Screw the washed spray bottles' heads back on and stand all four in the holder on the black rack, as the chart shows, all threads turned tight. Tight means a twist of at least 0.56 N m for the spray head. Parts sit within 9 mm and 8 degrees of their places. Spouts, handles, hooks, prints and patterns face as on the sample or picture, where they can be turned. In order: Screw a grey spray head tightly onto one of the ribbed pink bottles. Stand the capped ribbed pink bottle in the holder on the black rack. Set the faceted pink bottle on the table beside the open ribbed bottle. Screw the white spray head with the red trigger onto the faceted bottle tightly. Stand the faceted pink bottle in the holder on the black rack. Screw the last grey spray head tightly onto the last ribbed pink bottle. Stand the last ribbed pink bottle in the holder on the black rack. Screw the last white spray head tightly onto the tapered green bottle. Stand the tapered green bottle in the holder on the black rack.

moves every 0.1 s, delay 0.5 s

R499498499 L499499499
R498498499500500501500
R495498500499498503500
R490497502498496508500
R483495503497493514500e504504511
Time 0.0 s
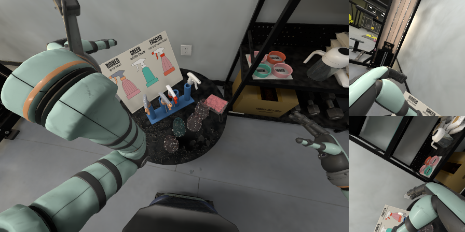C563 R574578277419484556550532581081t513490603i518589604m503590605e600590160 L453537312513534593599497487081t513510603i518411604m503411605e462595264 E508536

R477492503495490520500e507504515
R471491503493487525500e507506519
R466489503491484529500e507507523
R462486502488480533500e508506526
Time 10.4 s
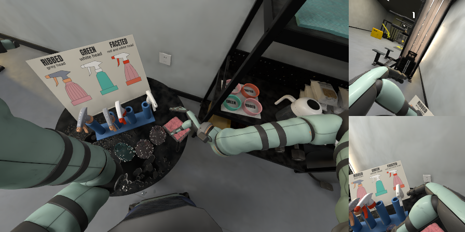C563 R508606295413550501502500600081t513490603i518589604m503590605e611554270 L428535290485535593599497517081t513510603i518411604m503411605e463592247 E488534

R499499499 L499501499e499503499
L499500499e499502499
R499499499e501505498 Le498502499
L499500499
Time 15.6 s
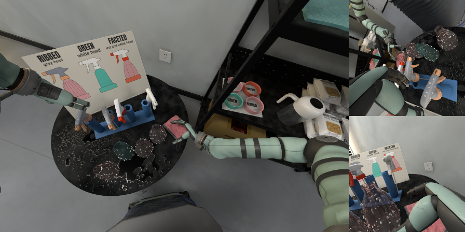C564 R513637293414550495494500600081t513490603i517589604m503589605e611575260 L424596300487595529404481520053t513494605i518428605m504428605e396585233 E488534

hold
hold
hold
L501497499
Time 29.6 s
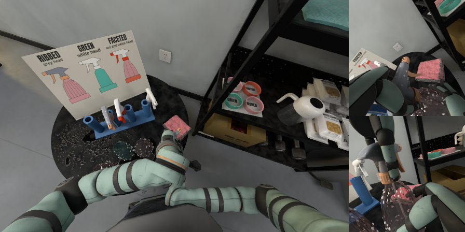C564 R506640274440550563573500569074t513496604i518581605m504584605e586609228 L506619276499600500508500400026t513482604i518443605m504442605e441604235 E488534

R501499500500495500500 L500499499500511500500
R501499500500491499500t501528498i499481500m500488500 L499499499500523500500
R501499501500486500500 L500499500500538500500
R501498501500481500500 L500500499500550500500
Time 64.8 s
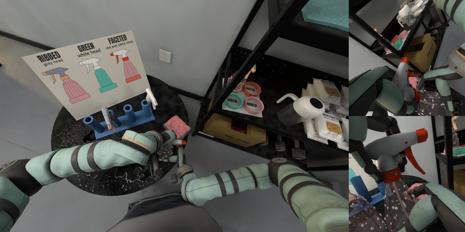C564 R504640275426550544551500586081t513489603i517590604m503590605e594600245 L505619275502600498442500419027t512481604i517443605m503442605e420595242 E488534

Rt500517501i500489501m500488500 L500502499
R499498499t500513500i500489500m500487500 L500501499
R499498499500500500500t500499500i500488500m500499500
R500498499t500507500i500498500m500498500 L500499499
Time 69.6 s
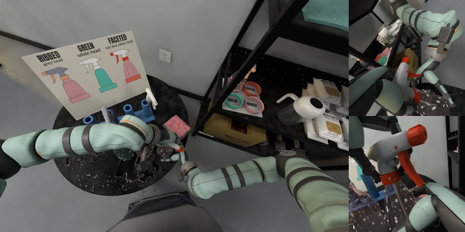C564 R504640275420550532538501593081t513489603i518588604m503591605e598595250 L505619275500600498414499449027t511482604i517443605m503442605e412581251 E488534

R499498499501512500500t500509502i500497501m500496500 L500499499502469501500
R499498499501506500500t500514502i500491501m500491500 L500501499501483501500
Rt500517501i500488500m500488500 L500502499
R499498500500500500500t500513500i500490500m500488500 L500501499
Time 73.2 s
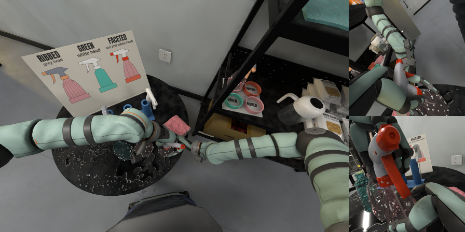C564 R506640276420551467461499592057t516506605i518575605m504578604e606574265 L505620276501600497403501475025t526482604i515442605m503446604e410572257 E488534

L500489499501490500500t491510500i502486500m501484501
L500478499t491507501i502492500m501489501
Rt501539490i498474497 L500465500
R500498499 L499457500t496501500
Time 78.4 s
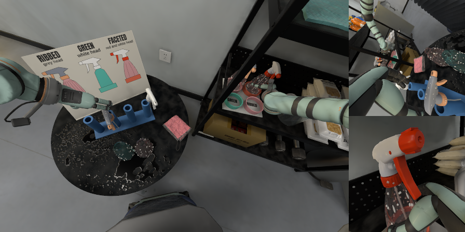C564 R624618357475553581596503528066t515502604i518579605m504582605e618542265 L445595299500595532400501500055t513494604i517427605m503427605e376548231 E488534

Rt500502501i500497502m500497502 L500499499e515548498
Ri500496502m500495502 Le520551499
Rt500502501i500495502m500495502 L500498499e526550500
R500498499m500496502 Le532549502
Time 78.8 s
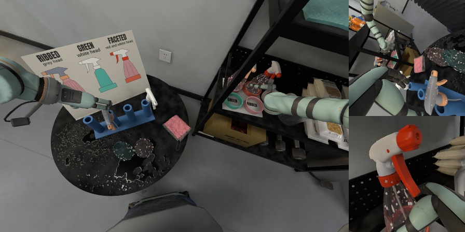C564 R624618357475553581596503528081t513487602i518594602m503596602e618542265 L445595299500595532400501500055t513494604i517427605m503427605e376553230 E488534

L500498499501500501500e537546504
Le542541506
Le546536508
Le548530510
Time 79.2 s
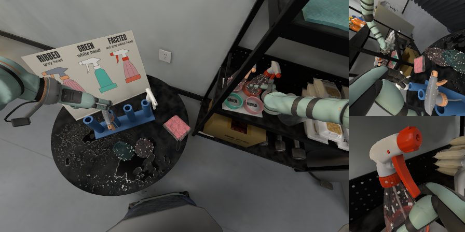C564 R624618357475553581596503528081t513489603i518589604m503592604e618542265 L445595299501595532400501500055t513494604i517427605m503427605e384574229 E488534

Le549524511
Le545517511
L501498500
hold
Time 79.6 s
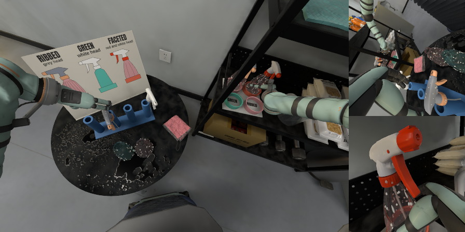C564 R624618357475553581596503528081t513490603i518588605m504589606e618542265 L445595299501595532400501499055t513494604i517427605m503427605e397589229 E488534

hold
hold
R500499498
R501502495
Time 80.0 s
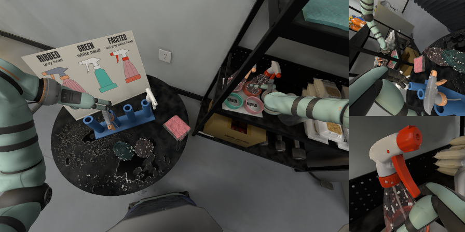C564 R624618357475553581596503528081t513490603i518588605m504589606e618542265 L445595299500595532400501499055t513494604i517427605m503427605e418600233 E488534

R502504491 L500498499
R504502483
R505499475
R504497470500501500500
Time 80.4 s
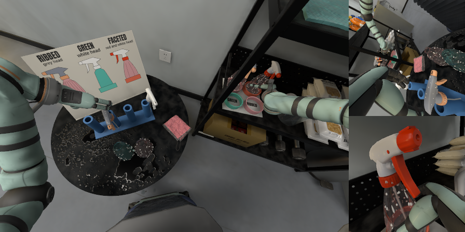C564 R624618357475553581596503528081t513490603i518588605m504589606e618542265 L445595299500595532400500499055t513494604i517427605m503427605e418600233 E488534

R501497465
R495495458500502500500
R491493450501503500500
R488492444501503500500
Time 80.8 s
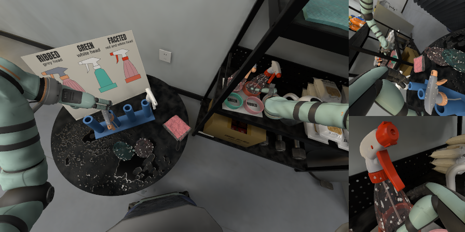C564 R625620351475553581596503528081t513490603i518588605m504589606e620542263 L445595299500595532400500499055t513494604i517427605m503427605e418600233 E488534

R486492443500502500500
R481494446
R475497451500498500500
R466499459500494500500
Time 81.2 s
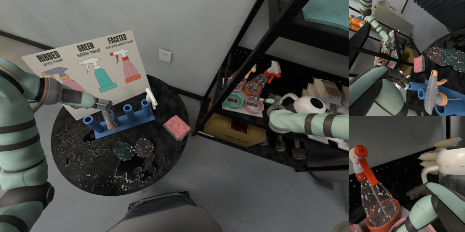C564 R624618331478552582597503524081t513490603i518588605m504589606e626535253 L445595299500595533400500500055t513494604i517427605m503427605e418600233 E488534

R458502466501490500500e498512507
R449505473501486500500
R442507479501484500500
R439508482501482500500
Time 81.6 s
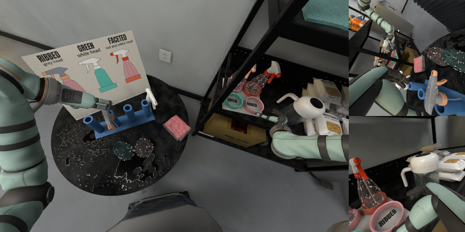C564 R616616308479553582597503523081t513490603i518588605m504589606e629530247 L445595299500595533400500500055t513494604i517427605m503427605e418600234 E488534

R438507483501481500500
R439507482501482500500e487534517
R439508482501482501500e484535517
R438508483501481501500e482536515
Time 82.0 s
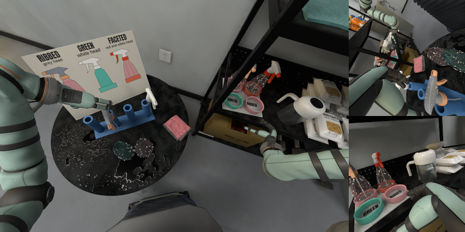C564 R594619296464552577591503541081t513490603i518588605m504589606e627537250 L445595299500595533400500499055t513494604i517427605m503427605e418600234 E488534

R438508483501481500500e479536514
R438508483501482500500e476535514
R438507483501482500500e473533514
R439507483501482500500e470530514
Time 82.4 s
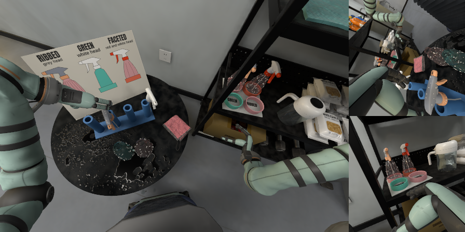C564 R570622289447551567579502561081t513490603i518588605m504589606e624548255 L445595299500595533400500499055t513494604i517427605m503427605e418600234 E488534

R439508483501482500500e467528515
R441509485500483500500e464525514
R445510487500486500500e463522513
R451510491500489500500
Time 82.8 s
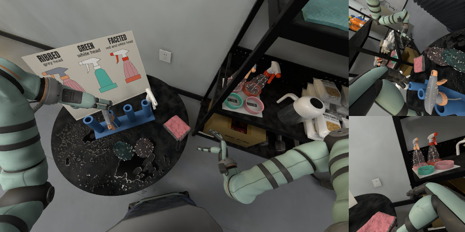C564 R539627280429550549557501582081t513490603i518587605m504589606e612568263 L445595299500595533400500499055t513494604i517427605m503427605e418600234 E488534

R457510493500492499500
R468509496500495500500
R478507498500497500500
R489503499
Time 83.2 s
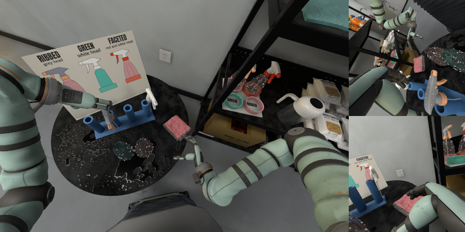C564 R513631274419550532537500593081t513490603i518587605m504589606e597580268 L445595299500595533400500499055t513494604i517427605m503427605e418600233 E488534

hold
R500498499
hold
R499499500 L500500499499500500500
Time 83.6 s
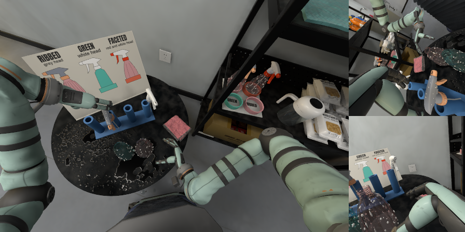C564 R498636272417550525529500596081t513490603i518587605m504589606e586587269 L445596299500595533400500499055t513494604i517427605m503427605e418600233 E488534

R492501502 L501507501492500501500e490493506
R484503504e483503505 L502515504484500502500e485487511
R478504506e478503506 L502523505483500502500
R474504506 L501527504486500502500
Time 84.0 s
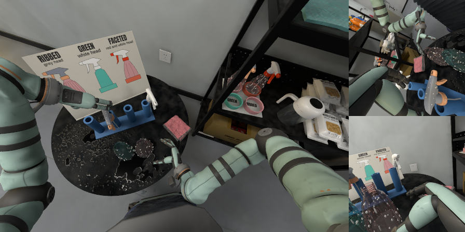C564 R497636272417550525528500596081t513490603i518587605m504589606e585587269 L445596299500595533400500499055t513494604i517427605m503427605e418600233 E488534

R477504505 L501528502492502502500
R482502505t500501501i500497501m500498500 L500525501498506501500
R484500504500499500500t500503501i500495501m500495500 L500521500500510501500
R486500503t500504501i500496500 L500517500500513501500t499496500i500503500m500503500e501497505
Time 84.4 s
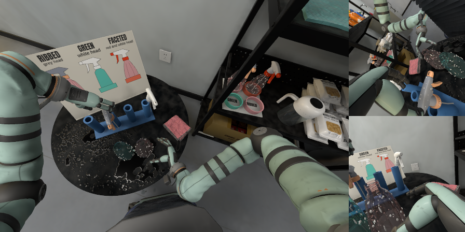C564 R491638274417550525528500596081t513490603i518587605m504589606e579588271 L446603300498599514400498500055t513494604i517427605m503427605e414596237 E488534

R492500502t500505501i500497500m500496500 L499515501500515501500t499494500i500505500m500505500e498494507
Rt500505500i500497499m500496499 L499512501500515501500i500505500m500505500e499493509
Rt500505500i500496500m500496500 L500506500500510501500t500495500i500505500m500505500e500495506
Rt500504500i500496500m500495500 L500500499t500496500i500505500m500505500
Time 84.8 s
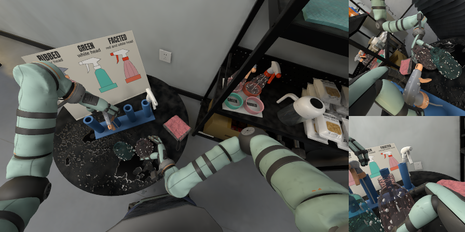C564 R481640276417550524528500596081t513491604i518585606m504587606e571590271 L446615301496600507400496509055t513494604i517427605m503427605e417597237 E488534

Rt500499500i500495500m500501500 Lt500496500i500505500m500505500
Rm500501500 Lt500496500i500505500m500505500
Rt500508501i500498500m500498500 Lt500496500i500505500m500505500
Rt500521501i500493501m500493500 Lt500496500i500505500m500505500
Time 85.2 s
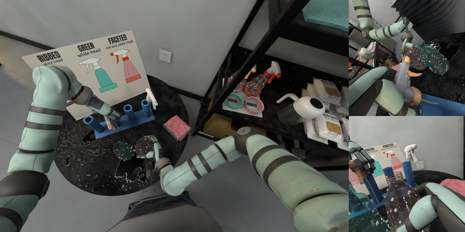C564 R479640277417550524528500596072t513496605i518580605m504583605e569591271 L445621302497600507404495528045t512489604i517432605m503432605e416595239 E488534

Rt501531499i500485500m500490500 Lt500496500i500505500m500505500
Rt501529499i500481500m500489500 Lt500499500i500501500m500501500
R501497500500501500500t501527498i499480499m500487500 L500496499t501490498i500506499m500503499
R501492504500505500500 L500488499499500499500t502479495i500512497m500506498
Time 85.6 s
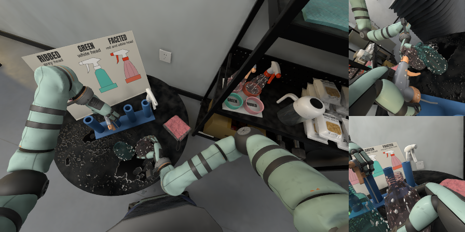C564 R479640277417550524528500596071t513496604i518576605m504582605e569591271 L445621302496600507404495529033t513484604i517439605m503439605e416595239 E488534

R500488509500511500500 L501477498498500499500t502473491i500517494m500509496
R500490513501520500500t502527497m500489499e483508494 L501466498497500498500
R501494515501528500500e473514488 L501458498496499498500t502473491i499518494m501511496
R501498514500530500500e470516484 L501455497496496498500i499517495
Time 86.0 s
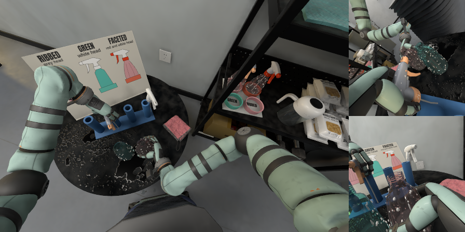C564 R479640277417550524528500596063t513503605i518576606m504580605e569591271 L445620302496600507404495529030t513483605i517441605m503441606e416595239 E488534

R501500511500528500500e469513484 L501454497497493498500
R501501509500522500500 L501454498499491499500m500510497
R501502508500515500500 L504457498500489500500
R501504509500510500500 L516467495500486499500e499493505
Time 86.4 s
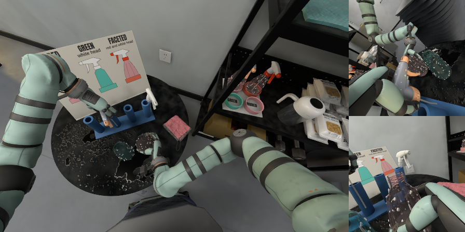C564 R480637283427550547554500584061t513503605i517575606m503579605e563594268 L446607301499600503404498529027t513481604i518442605m503442605e408587243 E488534

R502505508500508500500 L529479493500484499500e509505504
R502502505 L541491490499482500500e516513503
L548499489500481500500e522517503
L550502489500482499500e524517503
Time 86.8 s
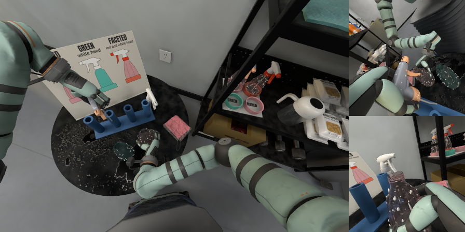C564 R481638288445550567577500563061t513504605i517575605m503579605e554598263 L446590300499600501402499518027t513481604i518442605m503442605e402579246 E488534

Rt500526498 L547502489500484499500e524515503
L536501491500487500500e521511503
L525500494500491500500
L513500496500495499500
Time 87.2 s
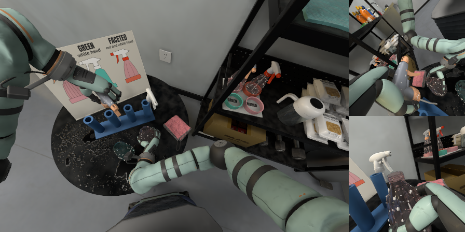C564 R482640292452550572583500556061t513504605i517575606m503579605e550599262 L463583296499600500401499488027t513481604i518442605m503442605e407581248 E488534

L504499498
hold
hold
L502501497
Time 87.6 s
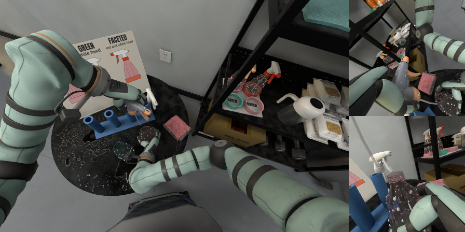C564 R482640292452550572583500556061t513503605i517575605m503579605e550599262 L478584293499600500405499470027t513481604i518442605m503442605e413584249 E488534

L503503496
L503507497
L502512498500499500500
L502518498500492500500
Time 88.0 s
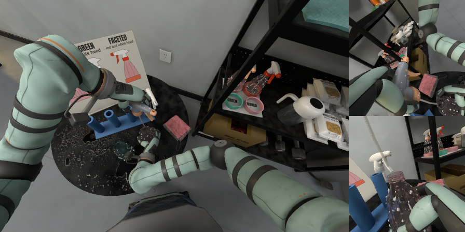C564 R482640292452550572583500556061t513503605i517575605m503579605e550599262 L480584292500600500406500467027t513481604i518442605m503442605e415585249 E488534

L503524498500483500500e510524478
L503528497500469500500e514530471
L503529497500456500500e518530468
L502527498501449500500e524528470
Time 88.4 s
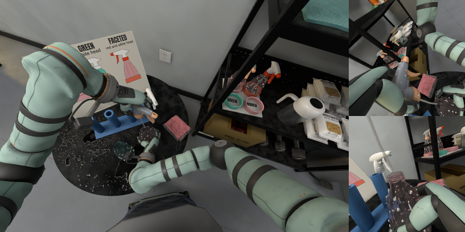C564 R482640292452550572583500556061t513503605i517575605m503579605e550599262 L481588291500600499406500466027t513481604i518442605m503442605e416588247 E488534

L502525499501447500500e533525472
L502522499500446501500e540520477
L502518499500446501500e535510489
L501515499501454501500e527504495
